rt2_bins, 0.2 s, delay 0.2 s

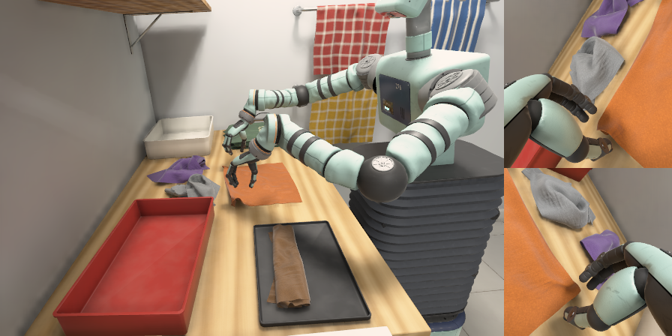R 623 -141 853, 4 0 -100, 91 41 3, 33, tips 13 16 104, 18 62 105, 4 62 105. L 602 121 853, 4 0 -100, -95 31 -3, 32, tips 13 -17 104, 18 -62 106, 3 -61 105. Base. Camera 597 877 1258, -3 -90 -43, -100 5 -5

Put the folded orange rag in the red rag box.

0 112 128 124 129 129 112 152 128 128 128 128 128 128 128 128 128 113 128 124 128 131 145 152 128 128 128 128 128 128 128 128 128 128 128 128
